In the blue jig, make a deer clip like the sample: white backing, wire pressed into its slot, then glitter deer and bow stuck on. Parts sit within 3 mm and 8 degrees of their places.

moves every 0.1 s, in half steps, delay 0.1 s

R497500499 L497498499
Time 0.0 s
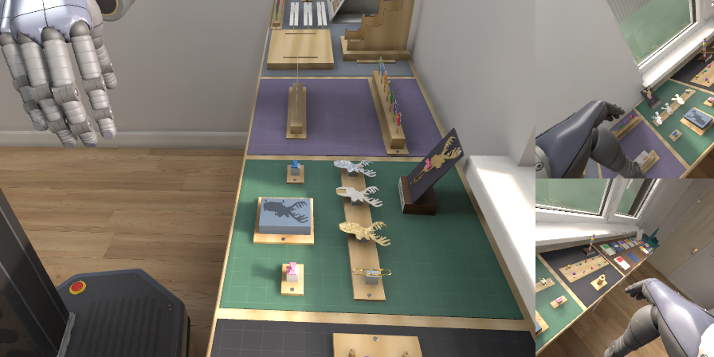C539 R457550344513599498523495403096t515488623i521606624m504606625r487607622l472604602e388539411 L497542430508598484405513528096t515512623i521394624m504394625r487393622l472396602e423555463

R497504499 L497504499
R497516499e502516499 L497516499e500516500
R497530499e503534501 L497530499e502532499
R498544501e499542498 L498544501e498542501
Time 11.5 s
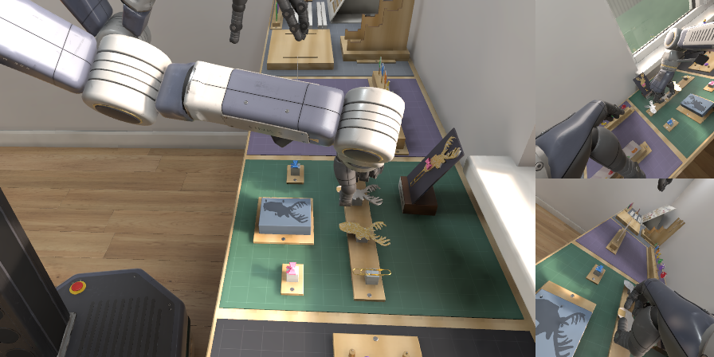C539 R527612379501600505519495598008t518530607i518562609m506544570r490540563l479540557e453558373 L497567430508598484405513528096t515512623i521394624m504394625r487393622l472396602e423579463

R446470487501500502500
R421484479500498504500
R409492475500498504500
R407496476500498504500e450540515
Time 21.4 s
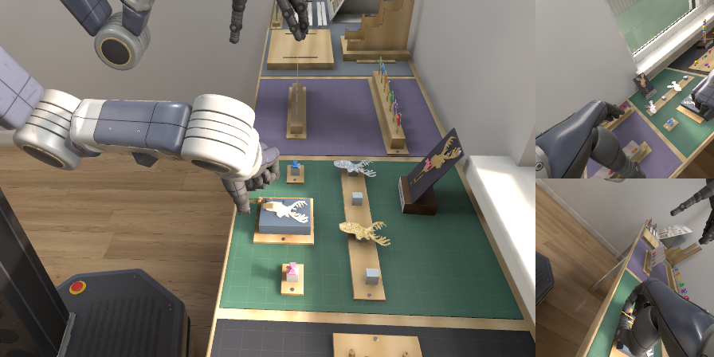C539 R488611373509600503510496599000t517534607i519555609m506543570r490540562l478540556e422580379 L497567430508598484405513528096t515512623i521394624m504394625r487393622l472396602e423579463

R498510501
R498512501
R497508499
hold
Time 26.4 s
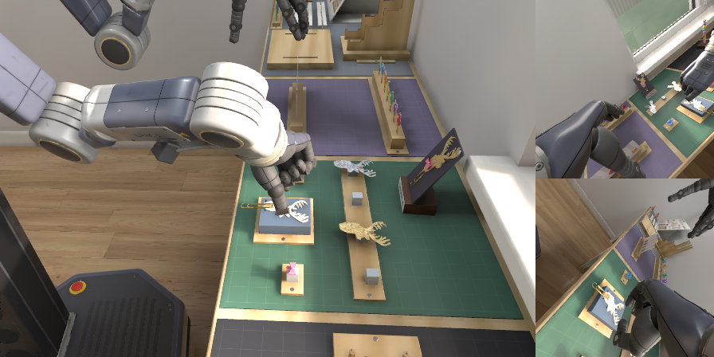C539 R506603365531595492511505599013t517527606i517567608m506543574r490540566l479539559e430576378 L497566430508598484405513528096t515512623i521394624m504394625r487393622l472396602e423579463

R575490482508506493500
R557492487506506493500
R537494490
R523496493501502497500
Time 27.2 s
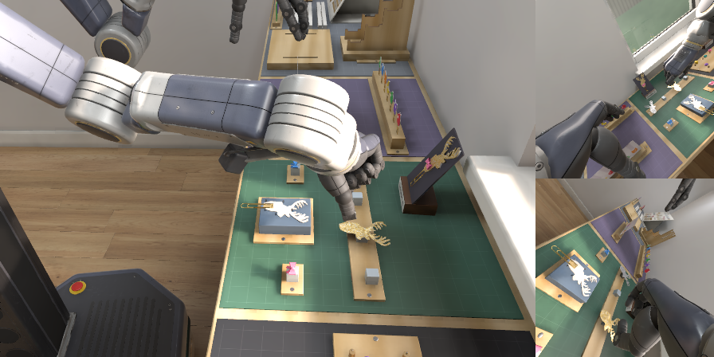C539 R526601360535594496516498599013t517527606i517567608m506543574r490540566l479539559e445567374 L497567430508598484405513528096t515512623i521394624m504394625r487393622l472396602e423579463

hold
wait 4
R498504501501500504500t500498500i500502499
R500510500501500508500
R502518499502500516500i500501500
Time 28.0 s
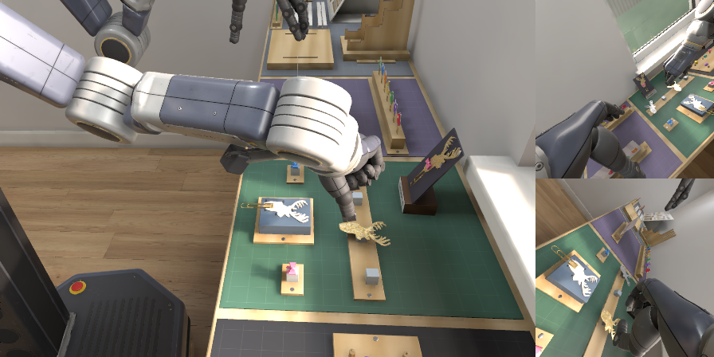C539 R526601360533594497516498599014t517526606i517568607m506543574r490540566l479539559e446567374 L497567430508598484405513528096t515512623i521394624m504394625r487393622l472396602e423579463

R502524499506500526500
R502526499507502529500
R504526499506502532500
R502526499504500528500
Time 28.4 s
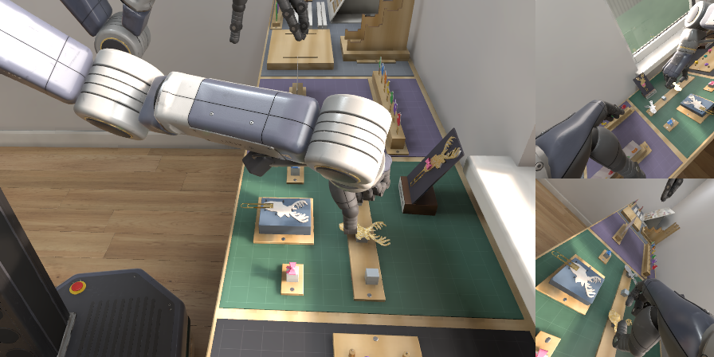C539 R526608360510599501517497598015t517525606i517568608m506543574r490540566l479539559e454560367 L497567430508598484405513528096t515512623i521394624m504394625r487393622l472396602e423579463

R500524500503500520500
R498524501502500510500
R498520501
R498514501
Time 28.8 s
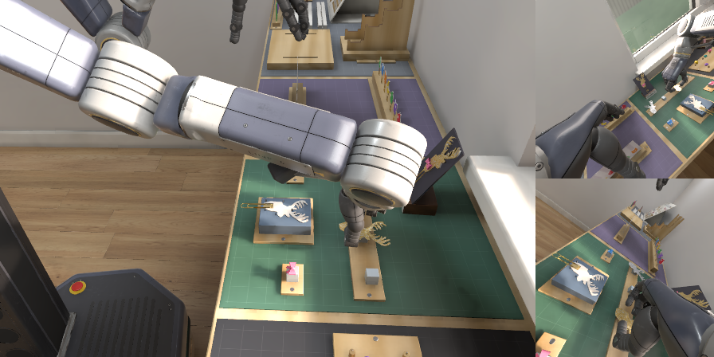C539 R526613360500600503517497598015t517525606i517568608m506543574r490540566l479539559e457557363 L497567430508598484405513528096t515512623i521394624m504394625r487393622l472396602e423579463

R498506501
hold
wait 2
R496498501t500505500i500495500
hold
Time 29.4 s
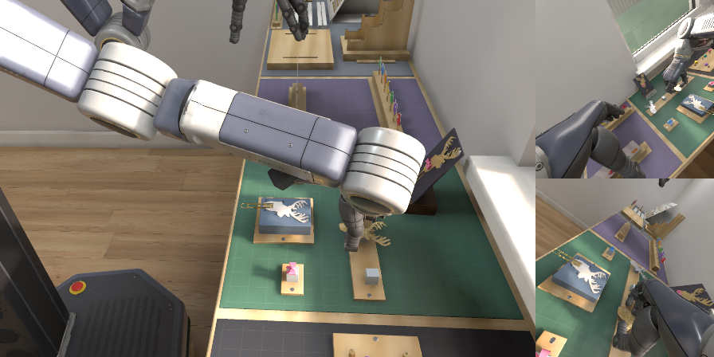C539 R527615360501600502517497598015t517526606i517568608m506543574r490540566l479539559e456557362 L497567430508598484405512528096t515512623i521394624m504394625r487393622l472396602e423579463

R496498501i500495500
Ri500495500
Rt500501500
Rt500498500i500499499m500500499
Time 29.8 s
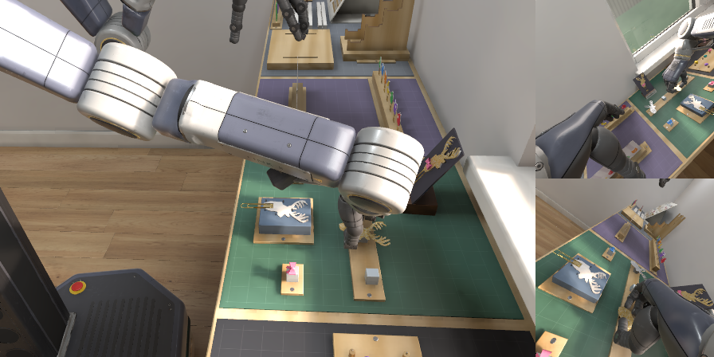C539 R526615360501600503517497598007t517530606i518562608m506543574r490540566l479539559e456557362 L497567430508598484405513528096t515512623i521394624m504394625r487393622l472396602e423579463

Rm500500498r500500499l500500499
Rt500501499i500497499m500500497r500500498l500501498
hold
Ri500498500m500500498r499500498l500500498
R497496499
hold
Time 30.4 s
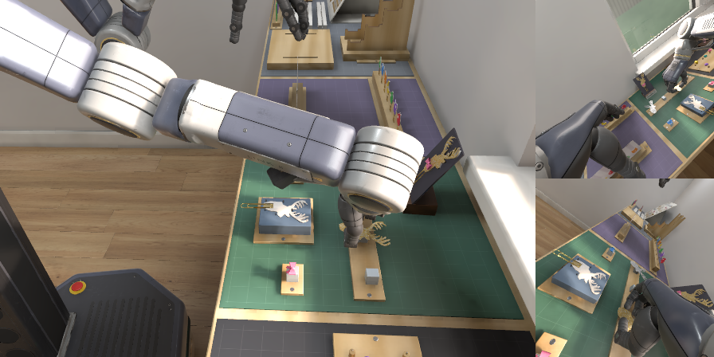C539 R526615360501600503517497598007t517530606i518561608m507543571r490540563l478540557e456557362 L497567430508598484405513528096t515512623i521394624m504394625r487393622l472396602e423579463

hold
R498486501
R494474502
R483462506
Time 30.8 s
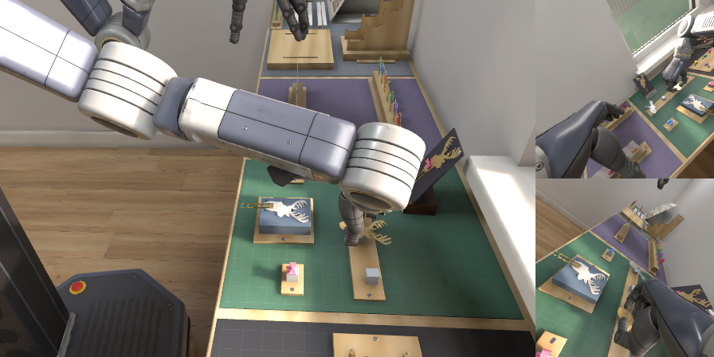C539 R526612360501600502517497598007t517530606i518561608m507543570r490540563l478539557e456557363 L497567430508598484405512528096t515512623i521394624m504394625r487393622l472396602e423579463

R467460515
R442472527500498500500
R421490535
R412498538498498501500
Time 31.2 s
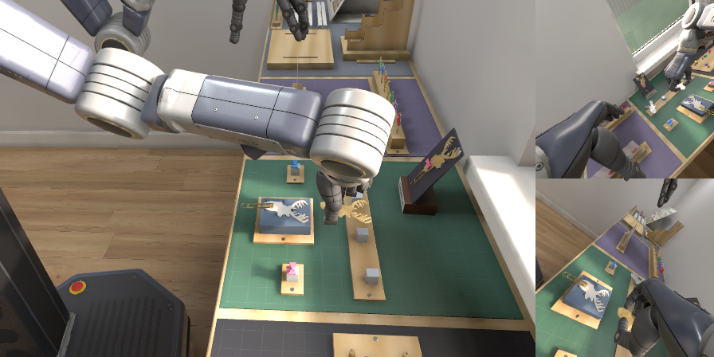C539 R517606364501600502517498599007t517530606i518561608m507543570r490540563l478539557e452562370 L497567430508598484405512528096t515512623i521394624m504394625r487393622l472396602e423579463

R413500536e433544543
R432504529499500503500
R452508521
R472514511
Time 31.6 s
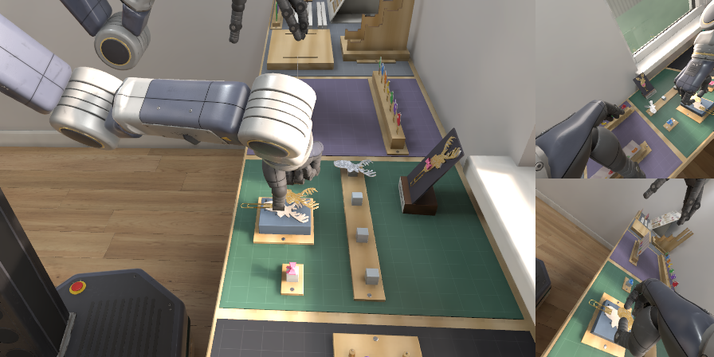C539 R501606371501600501516499599007t517530606i518561608m507543570r490540563l478539557e437572379 L497567430508598484405513528096t515512623i521394624m504394625r487393622l472396602e423579463

R489518504
R496512501
R498506501
hold
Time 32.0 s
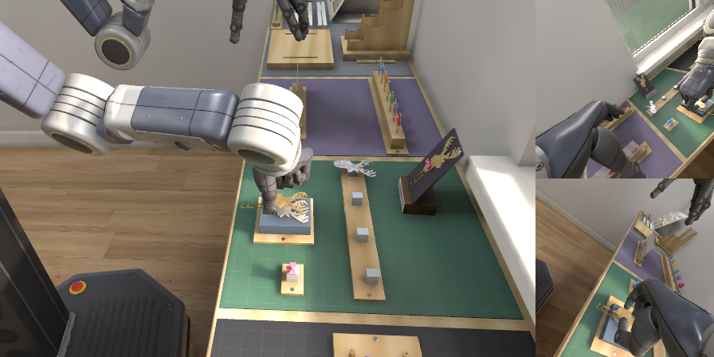C539 R498610372500600501516499599007t517530606i518561608m507543570r490540563l478539557e433574379 L497567430508598484405512528096t515512623i521394624m504394625r487393622l472396602e423579463

hold
hold
R497506499501500502500
R497514499501500504500
R497516499
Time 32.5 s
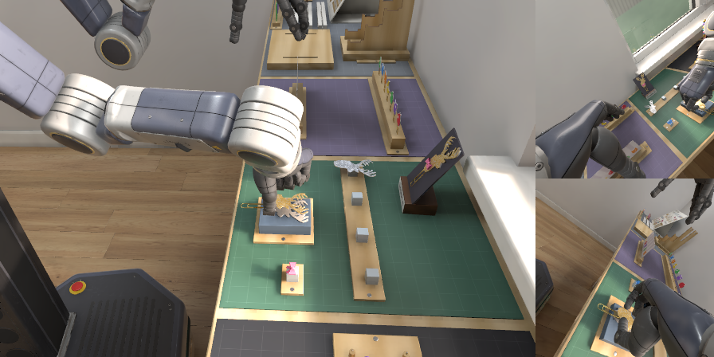C539 R498611372499600502516499599007t517530606i518561608m507543570r490540563l478539557e433575379 L497567430508598484405513528096t515512623i521394624m504394625r487393622l472396602e423579463

R498514501
R498508501
R498504501
hold
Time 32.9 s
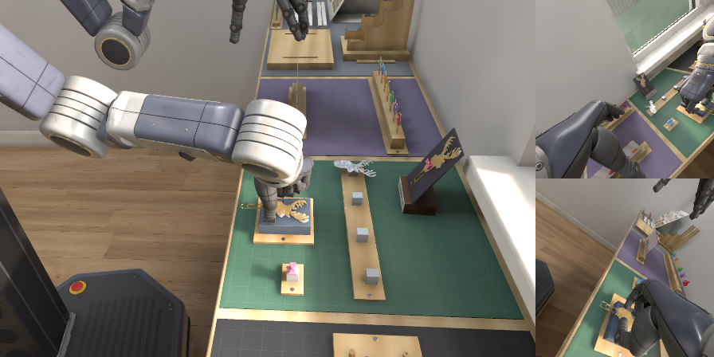C539 R498614372498600502516498599007t517530606i518561608m507543570r490540563l478539557e433575378 L497567430508598484405513528096t515512623i521394624m504394625r487393622l472396602e423579463

Rt500500501i500497499
hold
hold
hold
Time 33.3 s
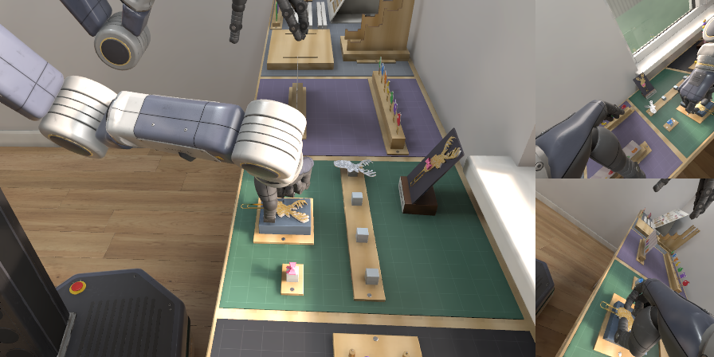C539 R498614372498600502516498599007t517530606i518561608m507543570r490540563l478539557e433575378 L497567430508598484405513528096t515512623i521394624m504394625r487393622l472396602e423579463

R498500501
hold
hold
hold
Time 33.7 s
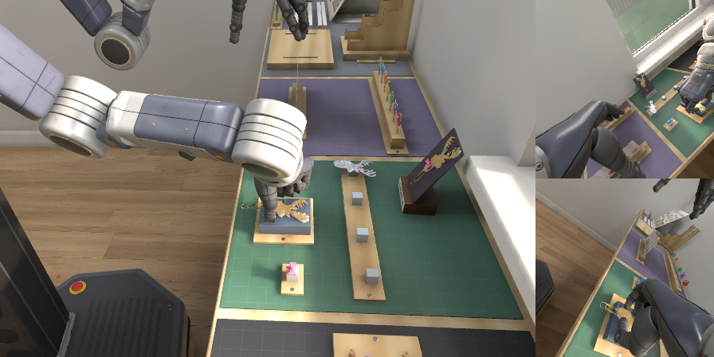C539 R498613372498600502516499599007t517530606i518561608m507543570r490540563l478539557e433575378 L497567430508598484405513528096t515512623i521394624m504394625r487393622l472396602e423579463

Ri500499499
Ri500499500
Rt500499500i500501500
Rt500497500i500503500
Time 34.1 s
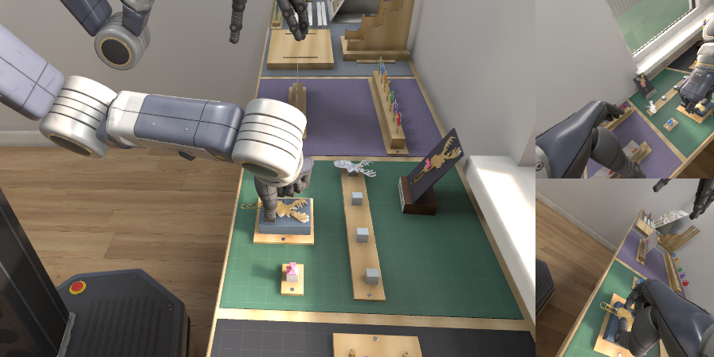C539 R498613372498600502516499599007t517530606i518561608m507543570r490540563l478539557e433575378 L497567430508598484405513528096t515512623i521394624m504394625r487393622l472396602e423579463

Rt500495501i500504500
Rt499493501i499508500m500500501r500500501l500500501
Rt499492502m500500502r500500502l500500502
Rt499493501m500500503
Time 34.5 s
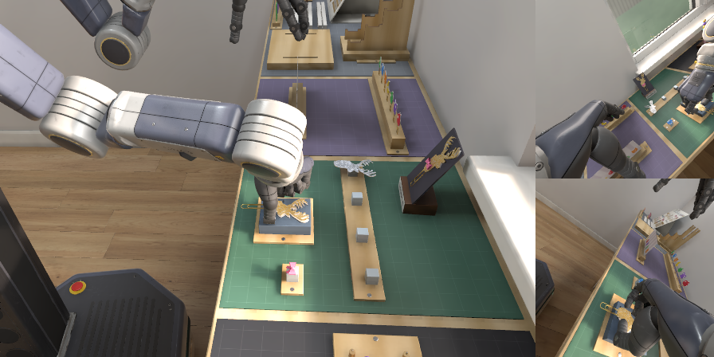C539 R498614372498600502516499599015t517525606i517567608m507543571r490540563l478539557e433575378 L497567430508598484405513528096t515512623i521394624m504394625r487393622l472396602e423579463

Rt500499500r500500502
Rt501501500l501500501
Rt500500499m500500501
Rt500501499i500498499m500500499l501500500
Rt500502500i500500499m500500501l500500501
hold
R497496499i500501500
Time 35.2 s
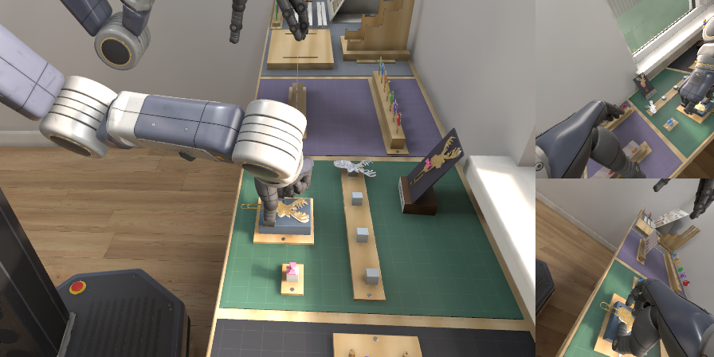C539 R498614372498600502516498599017t517523606i517569607m506543574r490540566l478539559e433575378 L497567430508598484405513528096t515512623i521394624m504394625r487393622l472396602e423579463

R497492499
R499486496i500500501
R500480494499500498500
R501480491497498493500
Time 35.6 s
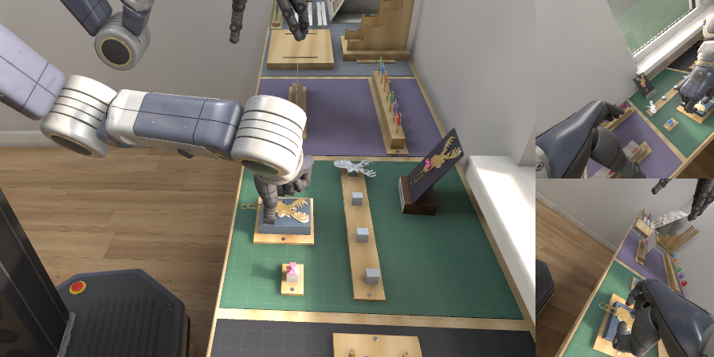C539 R498611371499600502516499599017t517524607i517569608m506543575r490540566l478539560e433575378 L497567430508598484405513528096t515512623i521394624m504394625r487393622l472396602e423579463

R502486489494496485500
R501494485491494478500
R500496483490492474500
R501496485490492474500
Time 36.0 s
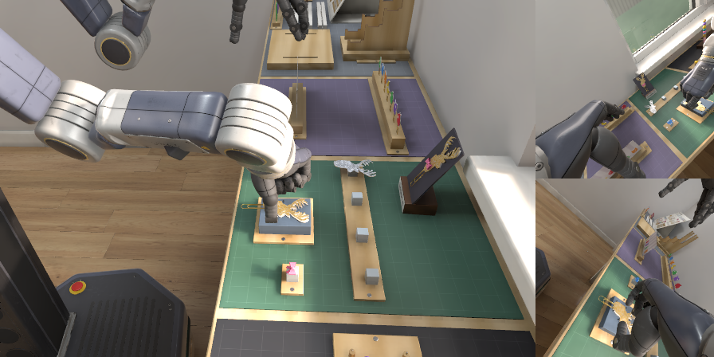C539 R500609367514599496512502599017t517524607i517569608m506543575r490540566l478539560e429577377 L497567430508598484405512528096t515512623i521394624m504394625r487393622l472396602e423579463

R501498487491494478500
R500498489494496483500
R499498492496496489500
R500498494497498493500
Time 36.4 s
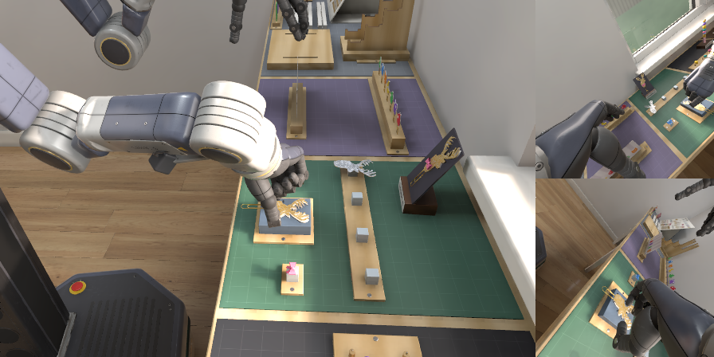C539 R501609365527596492509506599017t517524607i517569608m506543575r490540566l478539560e425579376 L497567430508598484405512528096t515512623i521394624m504394625r487393622l472396602e423579463

hold
R499500498499500498500
hold
hold
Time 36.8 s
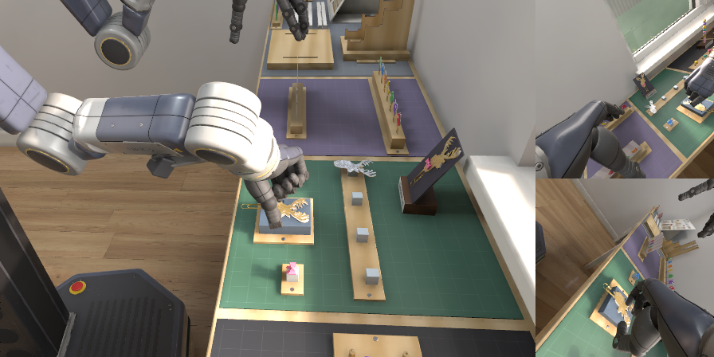C539 R501609364530595491509507599017t517524607i517569608m506543575r490540566l478539560e424580376 L497567430508598484405513528096t515512623i521394624m504394625r487393622l472396602e423579463

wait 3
R498506501
R500512500
R500514500
R500512500
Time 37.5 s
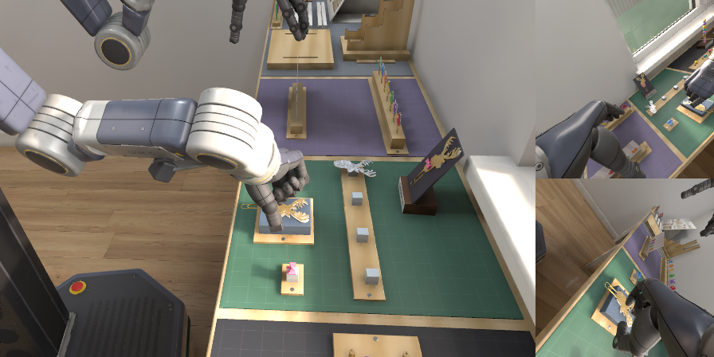C539 R501611364530595491509507599017t517524607i517569608m506543575r490540566l478539560e424580376 L497567430508598484405513528096t515512623i521394624m504394625r487393622l472396602e423579463

R500506500
R500502500
hold
hold
hold
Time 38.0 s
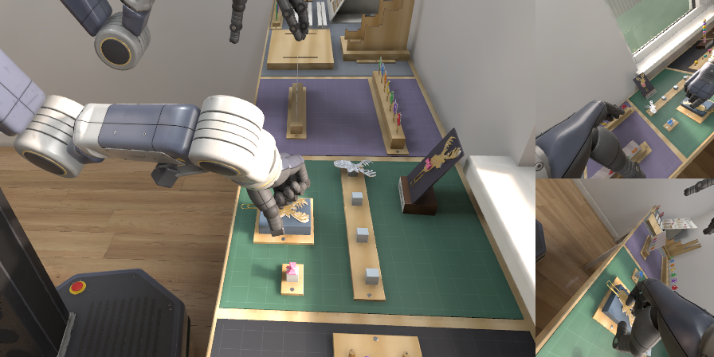C539 R502612364530595491509507599017t517524607i517569608m506543575r490540566l478539560e424581375 L497567430508598484405513528096t515512623i521394624m504394625r487393622l472396602e423579463

R497498499
R499498496
hold
R499500498
hold
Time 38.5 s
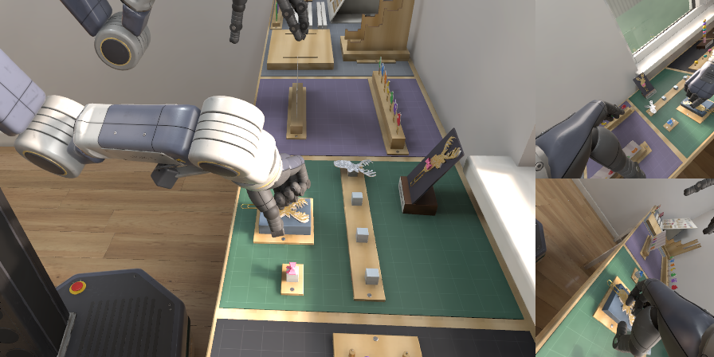C539 R502612364530595491509507599017t517524607i517569608m506543575r490540566l478539560e424581375 L497567430508598484405513528096t515512623i521394624m504394625r487393622l472396602e423579463

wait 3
R496490501
R496484506500502500500
R495488515500510500500e491500514
R491494521500518500500e476504516
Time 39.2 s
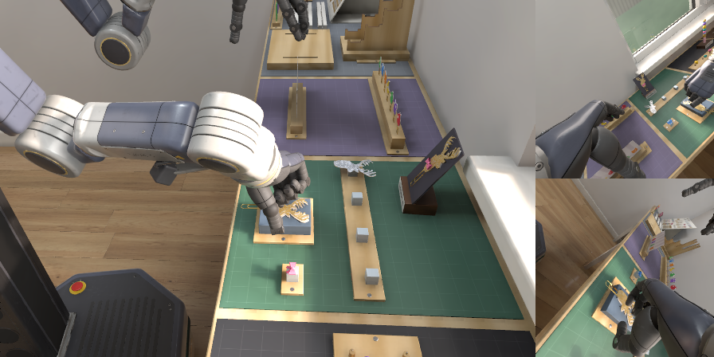C539 R502611364530595491509507599017t517524607i517569608m506543575r490540566l478539560e424580376 L497567430508598484405512528096t515512623i521394624m504394625r487393622l472396602e423579463

R490498525500522500500
R490500523500522500500
R491506516499514498500
R495512508499506498500
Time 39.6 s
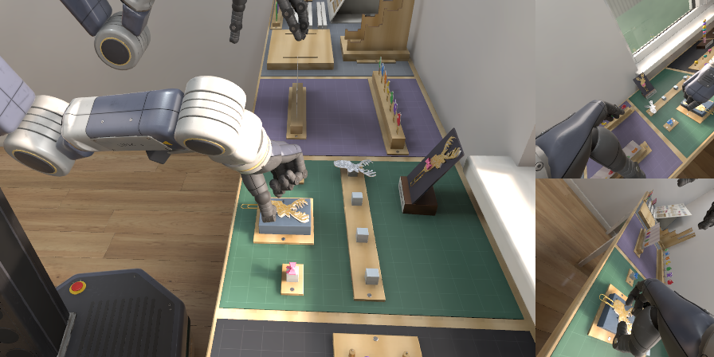C539 R500610369528595486525507597017t517524607i517569608m506543575r490540566l478539560e417582378 L497567430508598484405513528096t515512623i521394624m504394625r487393622l472396602e423579463

R499510503
R497506499
R498502494
R497500493
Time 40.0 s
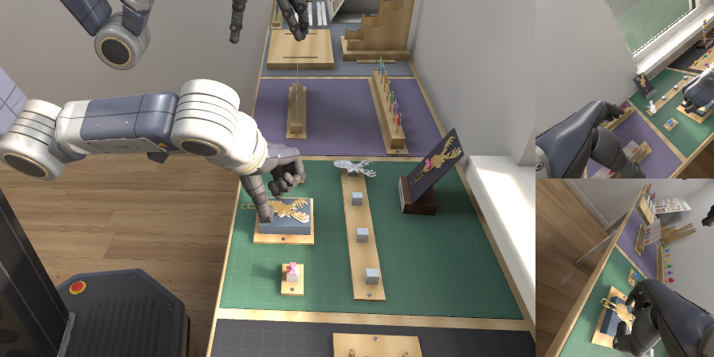C539 R500612370528595485527507596017t517524607i517569608m506543575r490540566l478539560e414583377 L497567430508598484405512528096t515512623i521394624m504394625r487393622l472396602e423579463

hold
R497498497
hold
R499500496i500499499
hold
Ri500498499
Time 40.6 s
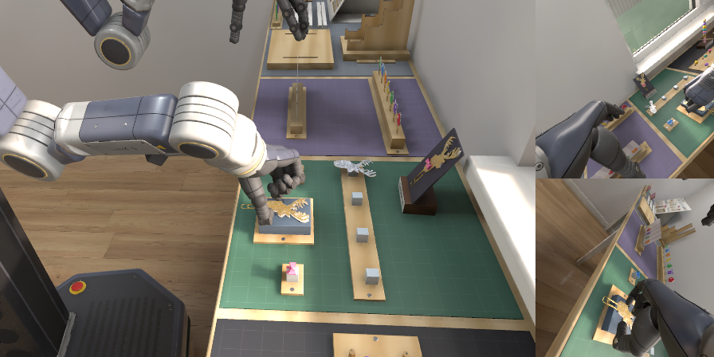C539 R499612369528595485527507596018t517524607i517571608m506543575r490540566l478539560e415583377 L497567430508598484405513528096t515512623i521394624m504394625r487393622l472396602e423579463

hold
Ri500497499
R497498499
R499496503
R498494507i500499500
R500486504i500501501
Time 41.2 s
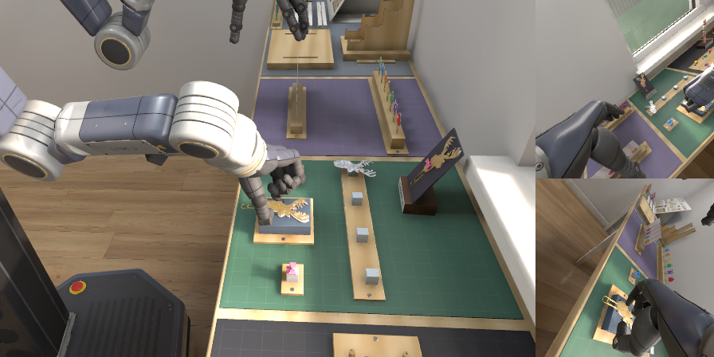C539 R499612369528595485527507596016t517524607i517568607m506543575r490540566l478539560e415583377 L497567430508598484405513528096t515512623i521394624m504394625r487393622l472396602e423579463

R500480496500496500500
R501486487500488500500
R504496481501480502500
R504500481501478502500
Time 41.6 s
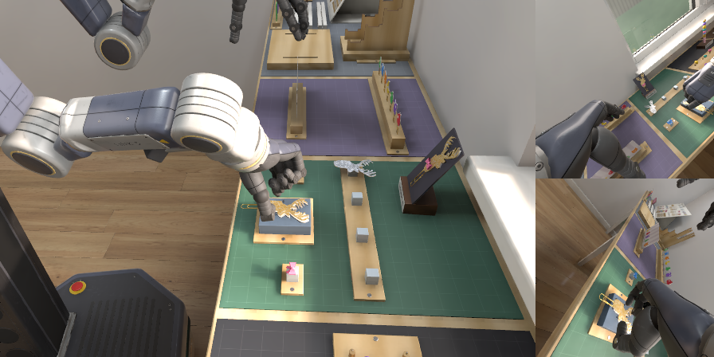C539 R500609368529595487521507598017t517524607i517569608m506543575r490540566l478539560e418582377 L497567430508598484405513528096t515512623i521394624m504394625r487393622l472396602e423579463

R504502481500480500500
R501510487500488500500
R500514494
R497516499500498500500
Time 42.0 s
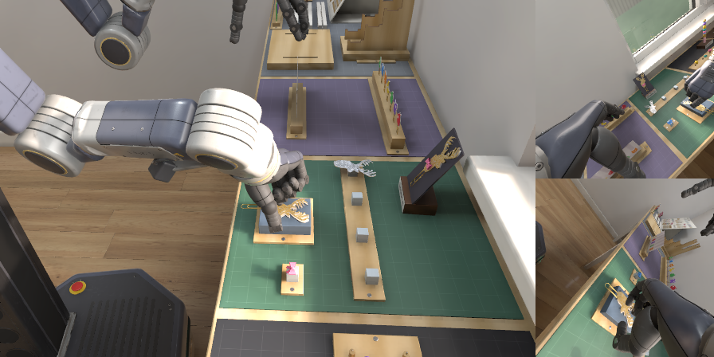C539 R501611364529595491509507599017t517524607i517569608m506543575r490540566l478539560e423581376 L497567430508598484405513528096t515512623i521394624m504394625r487393622l472396602e423579463

R497514499
R499510498
R497510499
hold
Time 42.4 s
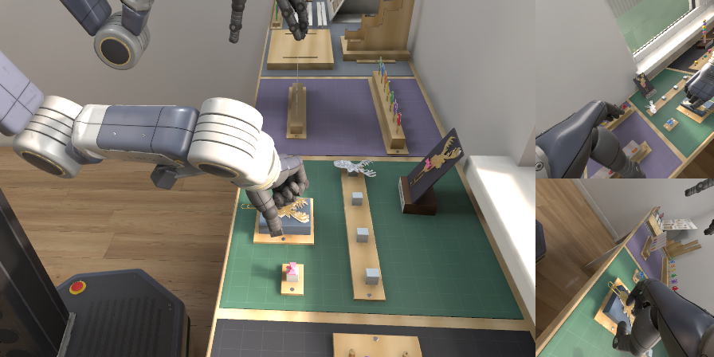C539 R501613365530595491508506599016t517524607i517568606m506543575r490540566l478539560e423581375 L497566430508598484405513528096t515512623i521394624m504394625r487393622l472396602e423579463

hold
R497496497i499502502e505496507
R496482495e510494509
R500460489i499502502
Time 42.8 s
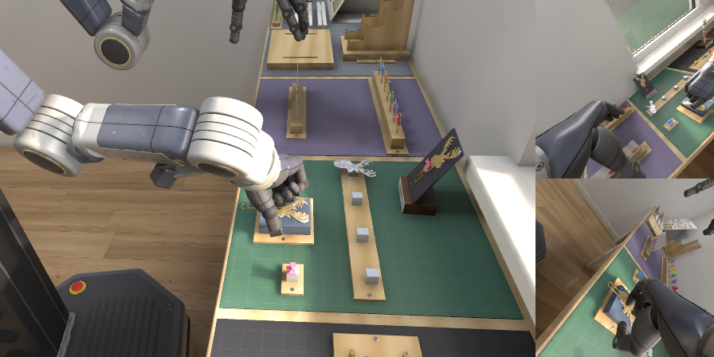C539 R501612364529595491508507599017t517524607i517570608m506543575r490540566l478539560e423580376 L497567430508598484405512528096t515512623i521394624m504394625r487393622l472396602e423579463

R500448478502500499500i500501500
R504458454506500498500i500499499
R509478428510500498500
R510490421513500499500
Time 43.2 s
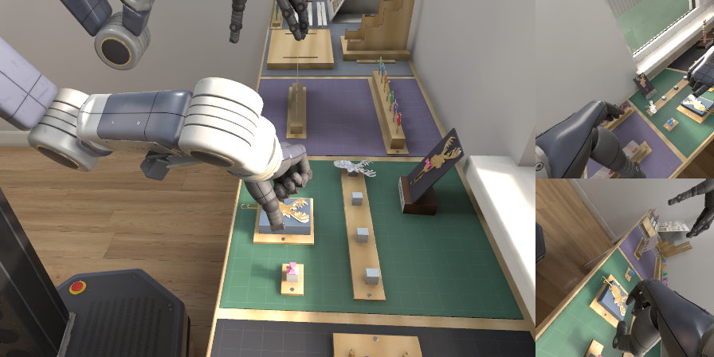C539 R502603357530595494508504600017t517524607i517570608m506543575r490540566l478539560e430578375 L497567430508598484405513528096t515512623i521394624m504394625r487393622l472396602e423579463

R509496430512500498500e548478464
R506498448507500497500
R502498467504500499500
R502496482
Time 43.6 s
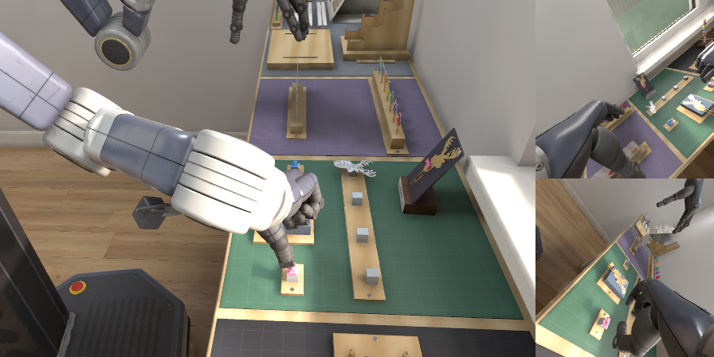C539 R504603343531595502508495600017t517524607i517569608m506543575r490540566l478539560e439574368 L497567430508598484405512528096t515512623i521394624m504394625r487393622l472396602e423580463

R499498492500500500500
hold
hold
hold
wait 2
